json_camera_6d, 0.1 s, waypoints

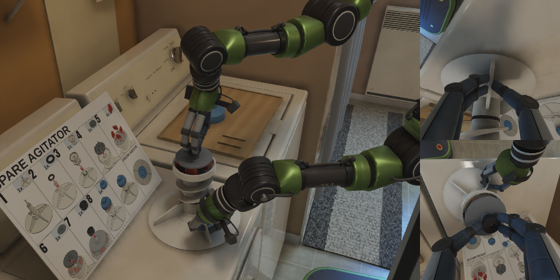R -35 11 971, -20 93 30, -33 23 -91, 24, tips 0 -20 144, 12 21 147, -12 21 147. L -9 209 1011, -19 51 84, -92 21 -34, 0, tips 0 9 145, 12 -7 146, -12 -8 146. Base. Camera 776, 1 -83 -56
{"right": {"position": [-0.035, 0.011, 0.971], "rotation": [0.921, 0.284, -0.266, -0.334, 0.226, -0.915], "gripper": 0.024, "thumb": [0.000, -0.020, 0.144], "index": [0.012, 0.021, 0.147], "middle": [-0.012, 0.021, 0.147]}, "left": {"position": [-0.009, 0.209, 1.011], "rotation": [0.351, 0.835, -0.423, -0.916, 0.214, -0.338], "gripper": 0.000, "thumb": [0.000, 0.009, 0.145], "index": [0.012, -0.007, 0.146], "middle": [-0.012, -0.008, 0.146]}, "base": [0.000, 0.000, 0.000]}

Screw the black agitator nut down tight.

{"right": {"position": [-0.034, 0.012, 0.970], "rotation": [0.402, 0.502, -0.766, -0.857, -0.088, -0.508], "gripper": 0.009, "thumb": [0.000, -0.011, 0.142], "index": [0.012, 0.012, 0.143], "middle": [-0.012, 0.011, 0.144]}, "left": {"position": [-0.009, 0.208, 1.010], "rotation": [0.345, 0.837, -0.425, -0.919, 0.210, -0.333], "gripper": 0.000, "thumb": [0.000, -0.016, 0.131], "index": [0.012, 0.015, 0.133], "middle": [-0.012, 0.015, 0.132]}, "base": [0.000, 0.000, 0.000]}
